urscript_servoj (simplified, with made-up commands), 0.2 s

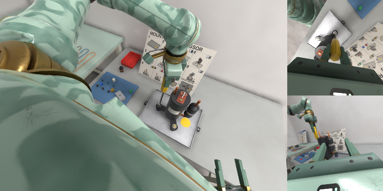R joints -34 11 3 113 150 -62 74, 293 -161 215, 68 69 25, 71 -70 1, 60. L joints 107 46 -109 125 120 -93 58, 367 182 296, 0 1 -100, 73 68 1, 29. Torso joints 404. Base. Head 44 59. Camera 93 47 665, 37 36 -86, 69 -72 0
right: servoj([-0.5899, 0.2005, 0.0604, 1.9659, 2.6266, -1.0814, 1.2900])
right: rq_move(116)
left: servoj([1.8711, 0.8066, -1.9007, 2.1899, 2.0868, -1.6203, 1.0144])
left: rq_move(189)
set_torso([0.404])
set_base([0.000, 0.000, 0.0000])
set_head([0.7683, 1.0303])

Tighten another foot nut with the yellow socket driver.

right: servoj([-0.5898, 0.2007, 0.0608, 1.9653, 2.6276, -1.0822, 1.2899])
left: servoj([1.8077, 0.8167, -1.8286, 2.1855, 2.0936, -1.6773, 0.5575])
left: rq_move(196)
set_base([0.000, 0.000, -0.0005])
set_head([0.7658, 1.0294])
